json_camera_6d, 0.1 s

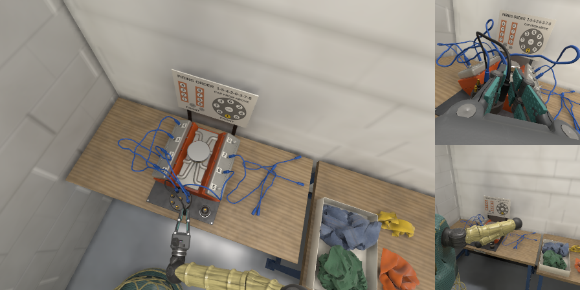R -153 320 994, 7 -87 48, 99 13 9, 15. Base. Camera 1303, 6 -40 -91
{"arm": {"position": [-0.153, 0.320, 0.994], "rotation": [0.144, -0.468, -0.872, 0.987, 0.128, 0.094], "gripper": 0.015}, "base": [0.000, 0.000, 0.000]}

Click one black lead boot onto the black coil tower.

{"arm": {"position": [-0.100, 0.341, 0.991], "rotation": [0.090, -0.396, -0.914, 0.971, 0.239, -0.008], "gripper": 0.008}, "base": [0.000, 0.000, 0.000]}
